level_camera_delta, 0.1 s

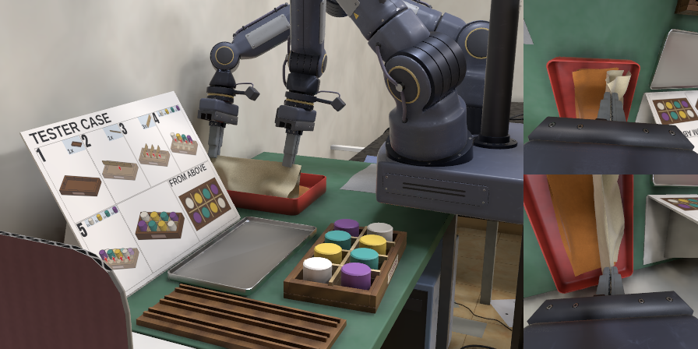R -119 374 1447, -13 95 -27, -42 -30 -85, 2. L 53 375 1362, -19 97 -15, -43 -22 -88, 2. Base. Camera 472, -1 28 96, 100 2 0

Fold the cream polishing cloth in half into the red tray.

R506514513500500500503 L507513513500500500503 B500500500
